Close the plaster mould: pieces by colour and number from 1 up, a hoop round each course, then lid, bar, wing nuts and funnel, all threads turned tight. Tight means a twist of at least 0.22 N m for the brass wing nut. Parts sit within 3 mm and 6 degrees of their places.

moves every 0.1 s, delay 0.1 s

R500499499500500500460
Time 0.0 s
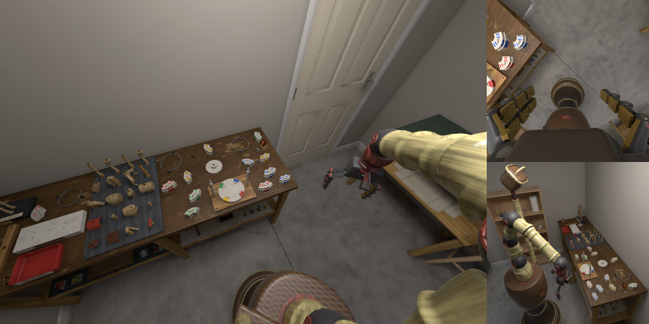C553 R603660331500600499592500461132e564535250 E523553

R497499501500497500460
R492498504500492500460
R482498510500482500500
R470498518501471500500
R460499525501461500460
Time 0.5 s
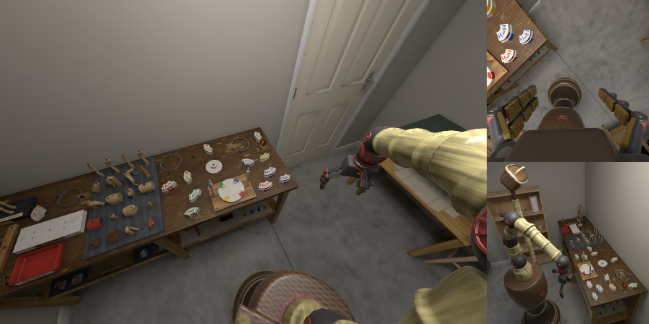C553 R598660334500600499597500478122e564536251 E523553

R454500529500454501460
R451505531500451501460
R450513531500450501461
R451523530501451501500
R452533529501453501500
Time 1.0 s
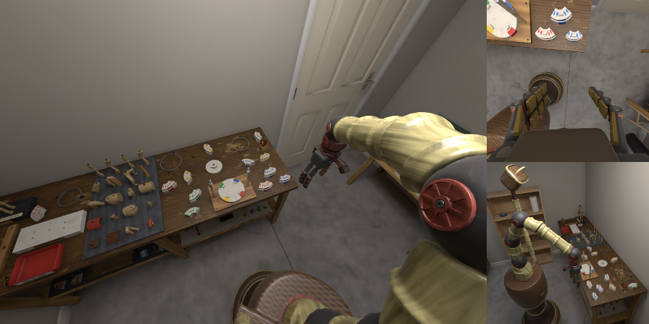C553 R578663348500600499588500548091e559538260 E523553

R455541527501456501500
R458546526501458501500
R461548525501460501500
R461549523501461501500
R461549523501461501500
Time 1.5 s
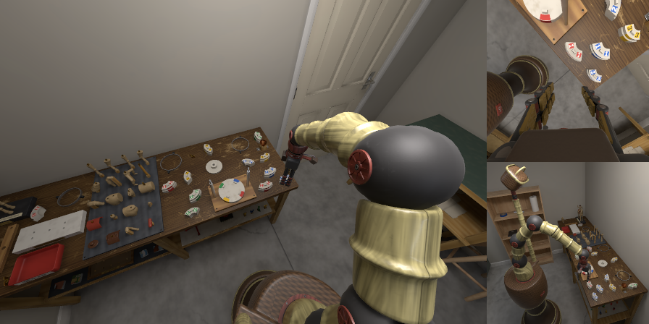C553 R554686363501600499524501597062e553548280 E523553

R461549524501461501500
R466545521501465501500
R472539517501471501500
R483528510502481501500
R492518504502491501500
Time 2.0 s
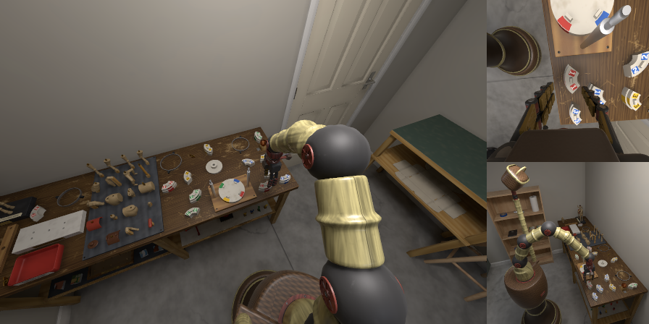C553 R537708373501600498465502594062e545564297 E523553

R499508500
R501502499
hold
R501499499500500500500
hold
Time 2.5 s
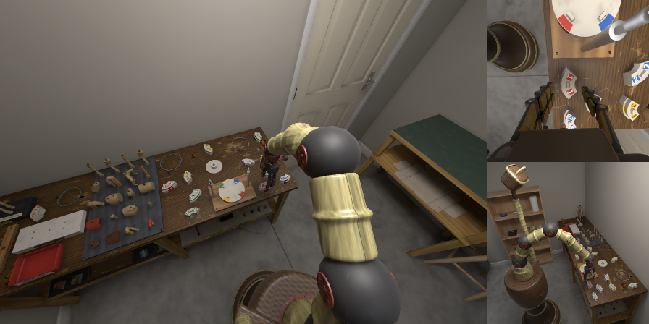C553 R536712374500600500461500592062e544567301 E523553

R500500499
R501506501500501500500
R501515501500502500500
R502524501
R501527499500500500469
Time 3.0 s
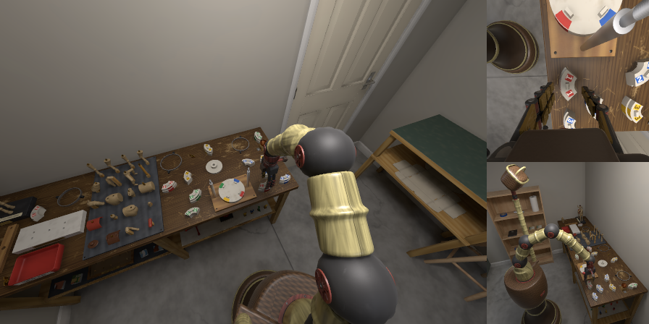C553 R536717375500600500463500593062e544569303 E523553

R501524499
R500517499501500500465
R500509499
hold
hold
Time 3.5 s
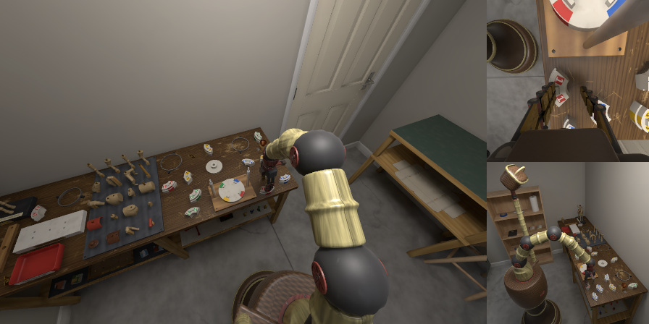C553 R536724376501600499462502593056e543575308 E523553

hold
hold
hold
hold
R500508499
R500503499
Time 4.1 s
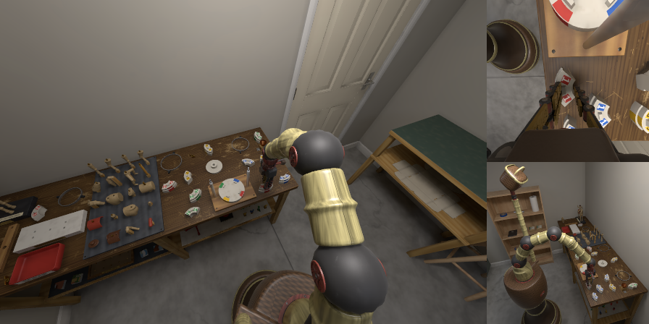C553 R536724377501600498462503593027e543576310 E523553

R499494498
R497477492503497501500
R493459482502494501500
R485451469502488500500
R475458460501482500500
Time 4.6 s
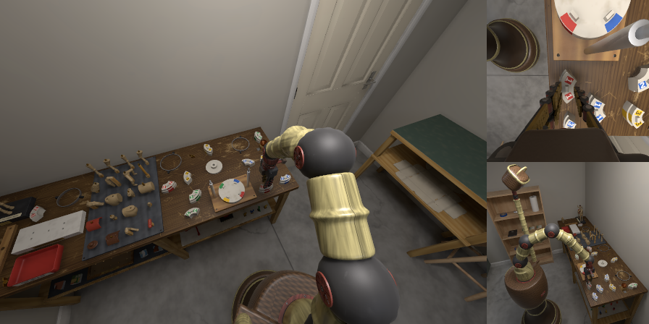C553 R534714370500600500458500591027e543569300 E523553

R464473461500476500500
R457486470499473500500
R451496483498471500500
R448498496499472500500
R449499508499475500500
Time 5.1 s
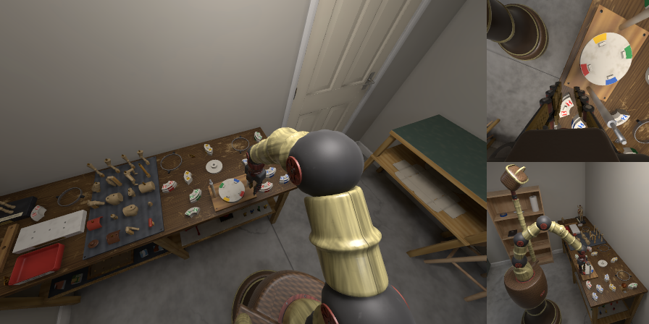C553 R514705358501600500423500564027e535558289 E523553

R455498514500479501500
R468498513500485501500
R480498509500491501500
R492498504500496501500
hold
